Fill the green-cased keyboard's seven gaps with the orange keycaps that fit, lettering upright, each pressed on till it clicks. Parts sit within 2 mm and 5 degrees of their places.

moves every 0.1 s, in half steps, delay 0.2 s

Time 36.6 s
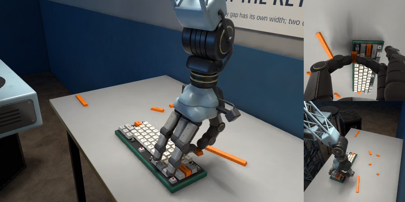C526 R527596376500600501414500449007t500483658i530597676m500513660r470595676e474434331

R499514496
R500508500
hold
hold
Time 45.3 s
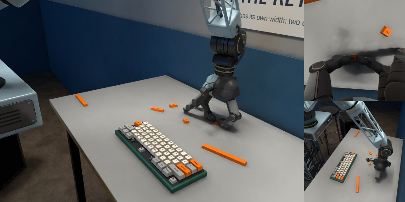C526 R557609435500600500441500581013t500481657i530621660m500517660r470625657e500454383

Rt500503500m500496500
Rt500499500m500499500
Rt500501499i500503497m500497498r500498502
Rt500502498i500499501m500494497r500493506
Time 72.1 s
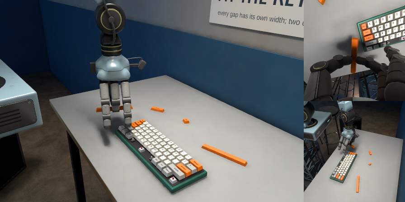C526 R472592427500600501512501401008t500482658i530594676m500513660r470596676e435413414

R551504418499576498500
R550508419498576501500
R545512425498568501500
R539514434499560498500
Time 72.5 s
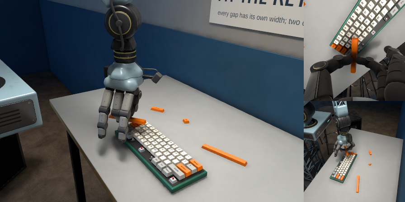C526 R483592410500600501456501410008t500482658i530594676m500513660r470595676e442415410

R528520447499548498500
R518522460499536498500
R510524476497522500500
R501520487499510498500
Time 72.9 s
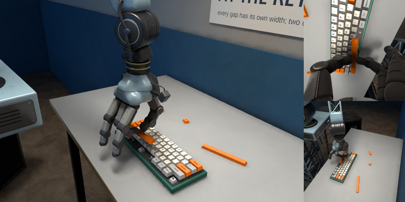C526 R491595396500600501421500438008t500482658i530594676m500513660r470595676e451418408

R498514497500504500500
R499506498
hold
hold
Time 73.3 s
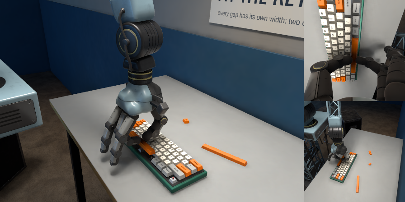C526 R492599392500600500415500448008t500482658i530594676m500513660r470595676e457421407

hold
R500504497499498498500
R500508497
R500510497500498500500
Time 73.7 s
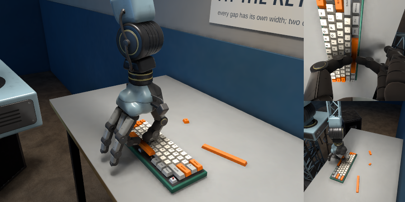C526 R492600392500600500415500448008t500482658i530594676m500513660r470595676e458421407

R502510499
R500508500
R500506500
R500504500
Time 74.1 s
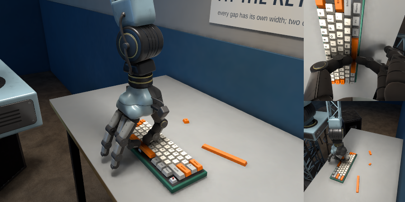C526 R493602392500600500416500446008t500482658i530594676m500513660r470595676e460422406

hold
hold
Rt500502499m500497499
R500500500t500500501m500499500
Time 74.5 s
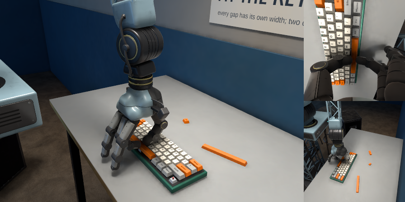C526 R493602392500600500416500446008t500483658i530594676m500513660r470595676e461422406

R500498500t500499500m500501500
hold
R500496500t500497500i500506497m500503500r500505497
Rt500499500i500518491m500503500r500516491
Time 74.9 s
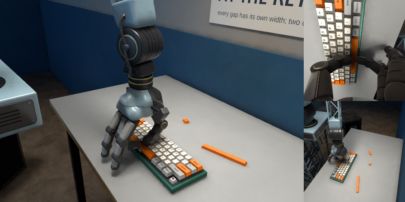C526 R493602392500600500416500446008t500483658i530594676m500513660r470595676e461422406

Rt500499500i500520489r500520488
Ri500519488r500519488
Ri500512491r500512492
Ri500509492r500509494
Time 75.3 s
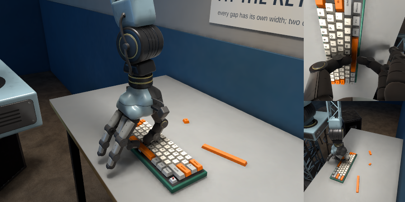C526 R493602392500600500416500446012t500481658i530609669m500516660r470608669e460422406

Rt500502500i500506494m500498500r500508494
R499498498t500505500m500495500
Rm500495500r500502498
R499500498t500505500m500495500
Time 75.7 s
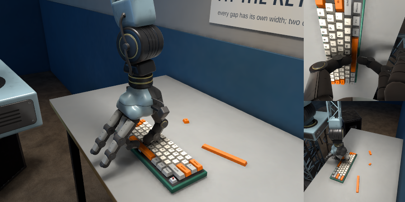C526 R493602392500600500416500446012t500481658i530622659m500517660r470623659e460422406

Rt500504500i500501500m500495500
R500506500t500504500m500495500
R500510500t500504500m500496500
R502512499t500500499m500499499
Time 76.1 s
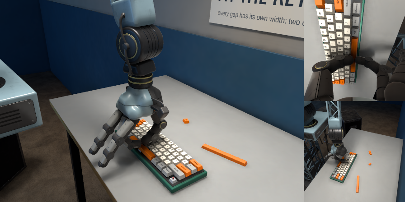C526 R492602391500600500416500446001t500486658i530625656m500511660r470624657e460422406

R500516500t500504497i500497502m500492495r500497503
R500520500t500509495i500494505m500484491r500493506
R500520500t500512494i500493506m500480488r500493506
R499522498i500492506r500492506
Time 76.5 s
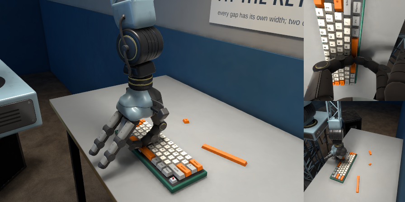C526 R493603391501600500416500446000t500488656i530624658m500508659r470624657e462423405

R500526500i500492506m500481490r500492506
R499526498i500492506r500492506
Rt500510497i500492505m500482492r500492505
Rt500498505i500512490m500502505r500512490
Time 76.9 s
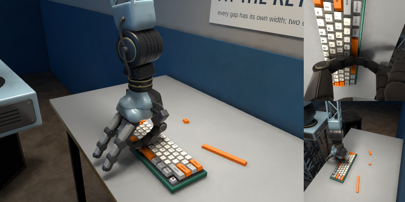C526 R493604391501600500416501446000t500490653i530615665m500507655r470615665e463423404

Rt500499505i500514489m500500505
R499522498t500494505m500508505
R500508500t500490506m500512506
R501492502500496503500t500485506m500514505
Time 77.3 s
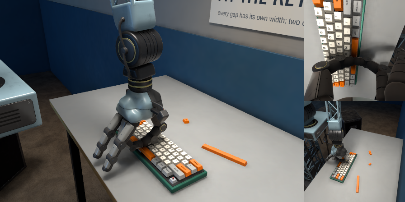C526 R493604391501600500416501446000t500489653i530620661m500506655r470619661e463423404

R508474511498482501500t500484506m500512504
R515462521498464501500t500486505m500508502
R525462534500446500500t500497501m500502501
R532472544500432500500t500503499
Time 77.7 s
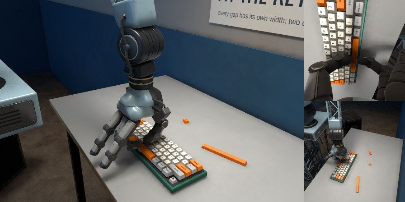C526 R493601392500600500419500442017t500478658i530624657m500519659r470624657e459422406

R537482547500420500500
R538486552500416500500
R539490553500414500500
R539492553500414500500t500501500e512504493
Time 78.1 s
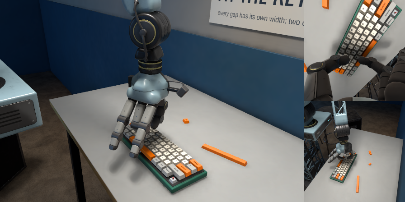C526 R499595401500600500455500411022t500476658i530624657m500521660r470624657e453420410

R539496553500414500500
R538500552502414499500
R536504553502414499500
R539504553500416500500
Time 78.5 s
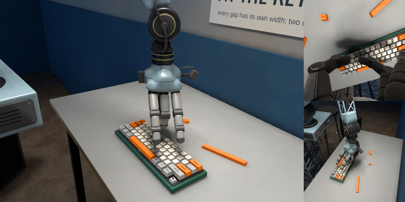C526 R508593412500600499518499402021t500477658i530624657m500521660r470624657e455420410

R539506553501416502500
R536508553501414502500
R538512552502414499500
R538516552502416499500
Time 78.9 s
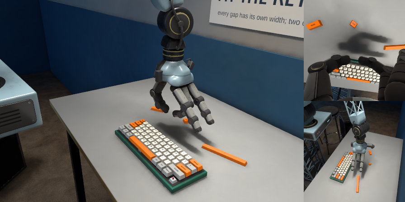C526 R516594424500600499574500432020t500477658i530624657m500521660r470624657e461424409

R535522548502424499500
R532524541502432499500
R524526532500446500500
R516528525500460500500
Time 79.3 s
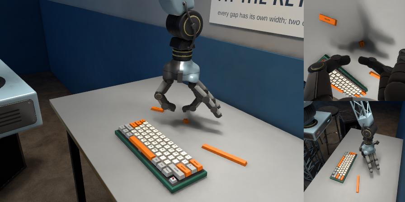C526 R524597434500600499599500488020t500477658i530624657m500521660r470624657e469429409

R511528515502478499500
R504524505502490499500
R500514500
R500508500
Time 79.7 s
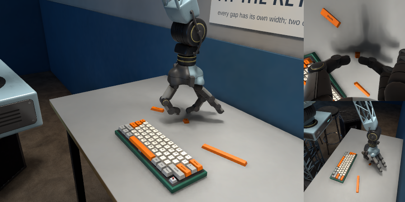C526 R528603440500600499598500520020t500477658i530624657m500521660r470624657e476435410

hold
hold
hold
R506500498
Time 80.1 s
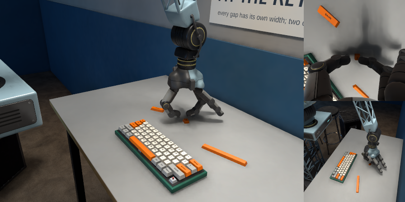C526 R528605440500600500598500521020t500477658i530624657m500521660r470624657e478436410

R513500498
R515500497
R512500496
hold
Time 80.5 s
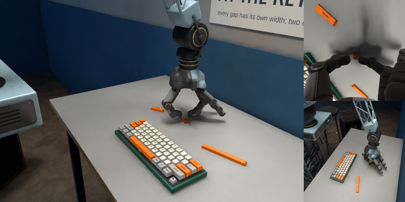C526 R530605440500600500598500521020t500477658i530624657m500521660r470624657e478436410

R504500499
hold
hold
hold
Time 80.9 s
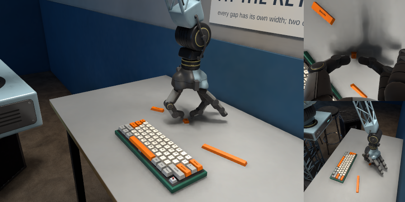C526 R531605439500600500598500521020t500477658i530624657m500521660r470624657e479437409

R501508502501502502500
R501516502
R501522502
R500520500
R500516500
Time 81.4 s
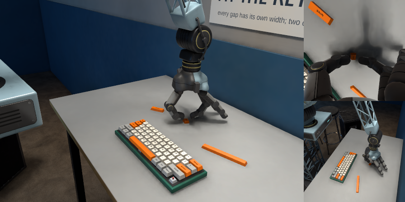C526 R532607439500600500598500520020t500477658i530624657m500521660r470624657e480438409

R499510498
hold
hold
R500494503t500503500m500497500
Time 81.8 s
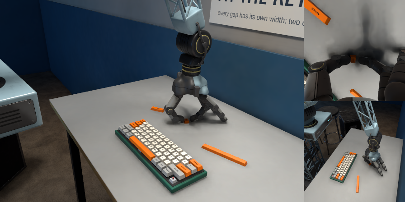C526 R532610440500600500598500520020t500477658i530624657m500521660r470624657e482440410

R498488504t500504500m500495500
R498488504t500505500m500495500
Rt500504500m500495500
Rt500503500m500495500
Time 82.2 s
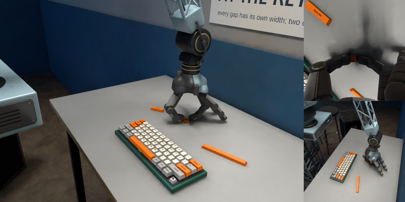C526 R531609440500600500598500520014t500480658i530624657m500517660r470624657e481440410

Rt500503500m500495500
Rt500504500m500495500
Rt500500499m500498499
Rt500502498i500496503m500495497r500496503
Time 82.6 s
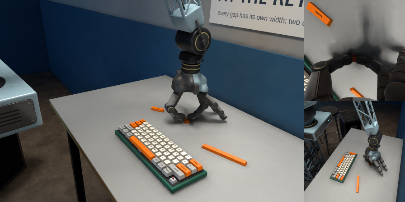C526 R531608440500600500598500520007t500483659i530624657m500513661r470624657e481439410

Rt500503497i500493506m500493495r500493506
R499498498i500493506r500492506
R497488492t500505497i500492506m500492496r500492506
R495476484500498500500i500492506r500492506
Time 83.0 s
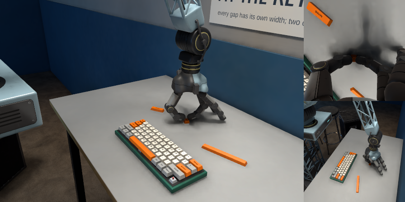C526 R531608440500600500598500520007t500482658i530620661m500513660r470620661e481439410

R490468460500494500500i500492506m500493497r500492505
R486470436500492500500i500492505r500492505
R479472414500490500500i500492505r500492505
R476474399500488500500i500493504r500492505
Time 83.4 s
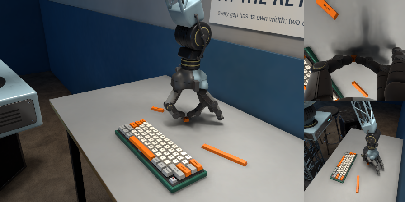C526 R530603434500600500597500523007t500482658i530611668m500512660r470610668e479436406

R473476386500484500500i500493504r500492504
R471480380498484501500i500494503r500492504e481468413
R469482376498484501500i500495502r500493504e481472413
R471486375498484501500e479476417
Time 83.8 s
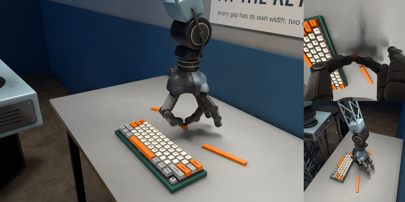C526 R524598412501600501595499532007t500482658i530602673m500513661r470600673e474428392

R470490378501484502500i500496502e478482422
R473494381501486502500e477486425
R474498390498486501500e482490431
R476502399498486501500
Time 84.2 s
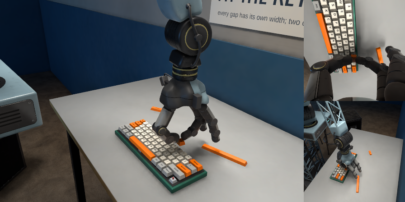C526 R518595386500600501590499543007t500482658i530597675m500513661r470595676e470422374

R480506418498490501500
R484510437498494501500
R489516461498496501500
R495518479500496500500
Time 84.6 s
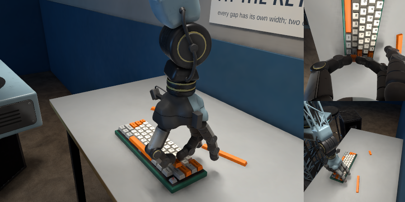C526 R513596366500600501586500551007t500482658i530595676m500513661r470595676e466421359

R499512491
R500506497
R500502500
hold
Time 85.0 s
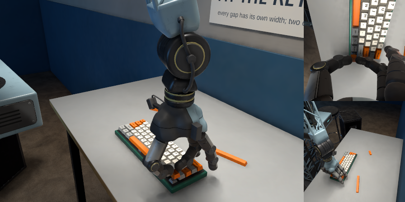C526 R512599361500600501585500553007t500482658i530595676m500513661r470595676e468423355

hold
R498502504
R496504505
R496504505499500498500
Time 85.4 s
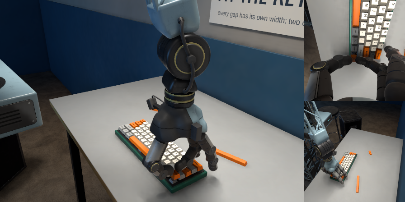C526 R512599361500600501585500553007t500482658i530595676m500513661r470595676e468423356

R498506504
R497510502
R498512501
R500510500
